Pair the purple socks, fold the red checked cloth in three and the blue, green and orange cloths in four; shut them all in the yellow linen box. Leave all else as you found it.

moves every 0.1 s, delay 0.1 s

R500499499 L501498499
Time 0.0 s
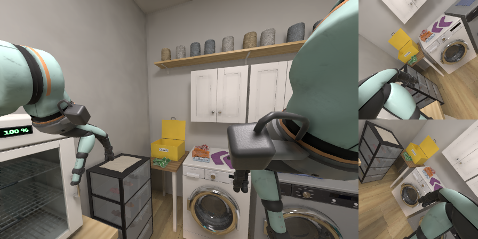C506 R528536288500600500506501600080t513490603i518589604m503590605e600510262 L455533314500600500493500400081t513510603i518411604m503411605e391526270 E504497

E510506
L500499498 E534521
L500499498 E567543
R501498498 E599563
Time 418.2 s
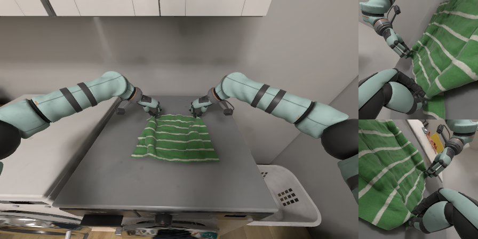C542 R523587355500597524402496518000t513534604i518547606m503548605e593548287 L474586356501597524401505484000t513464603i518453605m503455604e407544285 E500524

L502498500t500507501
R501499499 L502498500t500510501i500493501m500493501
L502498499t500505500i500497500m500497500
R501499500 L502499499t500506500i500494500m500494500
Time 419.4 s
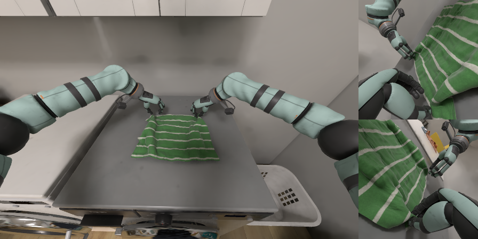C542 R525588357500598521402496518000t513534604i518547606m503548605e592549287 L475583358500598519401503484024t512479604i518442605m503442605e411543287 E500524

R503500500498500500500 L497490501496500500500t500498500i500502500m500502500
L491492501496500500500t501496500i500503500m500501500
L485495500496500500500t500498500i500502500m500502500
L481497500495500500500t500497500i500502500m500501500
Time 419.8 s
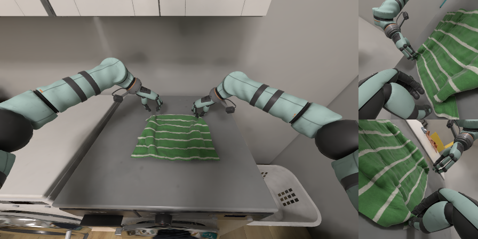C542 R526588357500598518402497518000t513534604i518547606m503548605e591549288 L472580358500599512401502484021t513477604i518444605m503443605e413542288 E500524

L482497500496500500500t500492498i499505498m500503499
L489498500498500500500t500499500i500502500m500501500
Lt501494499i500505499m500502500e505498503
Lt500504501i500498501m500500501
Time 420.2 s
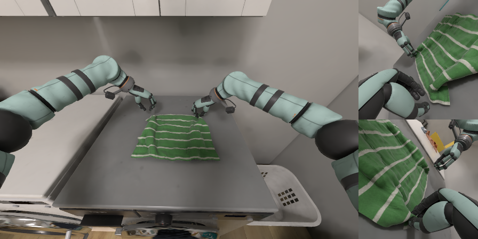C542 R526588357500598518402497518000t513534604i518547606m503548605e591549288 L467580359501600507401502484014t513473604i518447605m503445605e413542288 E500524

hold
L500498498
hold
hold
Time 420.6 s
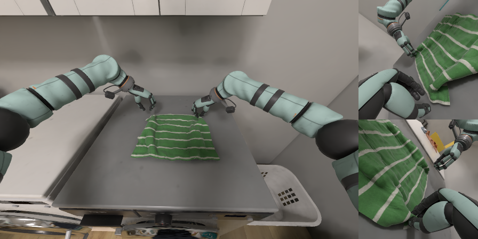C542 R526588357500598518402497518000t513534604i518547606m503548605e591549288 L466579359500600507401501484017t513475604i518446605m503445606e413540288 E500524

R500498498
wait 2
L499501495497495504500
L498504492495490508500
L498504491494488509500
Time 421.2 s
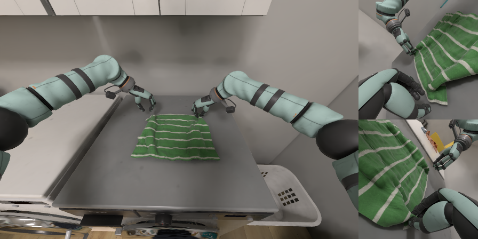C542 R526588357500598518402497518000t513534604i518547606m503548605e592549287 L466580357496600504402497479018t513476604i518446605m503445606e413540288 E500524

L498504491494488508500
L498504490494488508500
L498505491495489508500
L499508494497494505500
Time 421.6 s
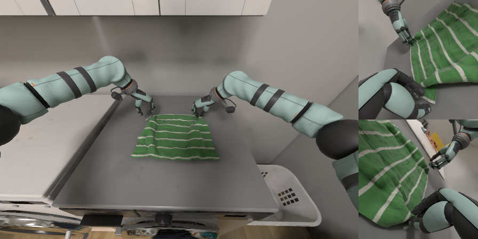C542 R526588357500598518402497518000t513534604i518547606m503548605e591549288 L464583354483598493409482462018t513476604i518446605m503445606e412536287 E500524

L500509497
L500506499
R499498499
hold
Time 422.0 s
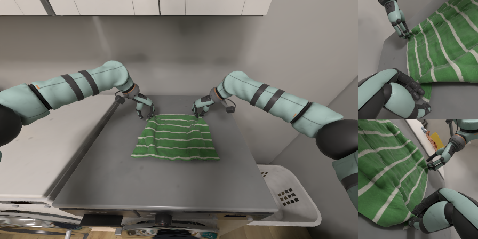C542 R526588357500598518402497518000t513534604i518547606m503548605e591549287 L464586353481598491411479460018t513476604i518446605m503445606e413536287 E500524

hold
L500499498
R500501499 L500502498
R500505499 L501506497
R500506499 L501508496
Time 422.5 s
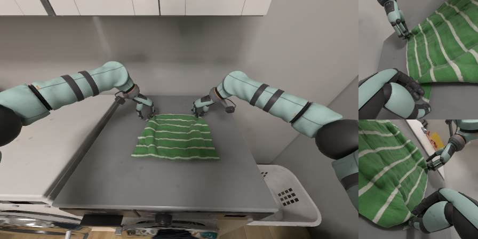C542 R526588357500598518402497518000t513534604i518547606m503548605e591549288 L464587353481598491411479460018t513476604i518446605m503445606e412537287 E500524

R501503498 L501507497
R501501498 L501504498
R500501499499500500500t501509497i499493498 L500503498
R500500499t501511496i499492497m500496498 L500502498m500499500
